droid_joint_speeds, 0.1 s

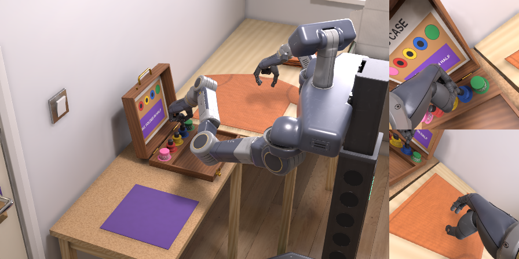R joints 96 54 -41 106 68 -104 -15, 335 -487 914, 0 0 -100, 100 0 0, 40, tips 15 19 124, 24 74 125, 6 75 125, -10 40 66, -22 39 60. L joints -19 72 -57 53 23 -83 61, 583 -156 843, 1 -3 -100, -100 1 -1, 0, tips 21 -43 81, 19 -37 120, 6 -43 75, -10 -40 67, -22 -39 60. Torso joints 455. Base. Camera -210 1527 2030, 33 -77 -55, -92 -40 0

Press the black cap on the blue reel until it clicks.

[0.00, 0.00, 0.00, 0.00, 0.00, 0.00, 0.00, 0.58, 0.000, 0.000, 0.000, 0.000, 0.000, 0.000, 0.000, 0.000, 0.000, 0.000, 0.000, 0.000, 0.000, 0.000, 0.000, 0.00, 0.01, 0.00, 0.01, 0.00, -0.01, 0.00, 1.00, 0.000, 0.000, 0.000, -0.001, -0.015, 0.004, 0.000, 0.000, 0.000, 0.000, 0.000, 0.000, 0.000, 0.000, 0.000, 0.000, 0.000, 0.000, 0.00]
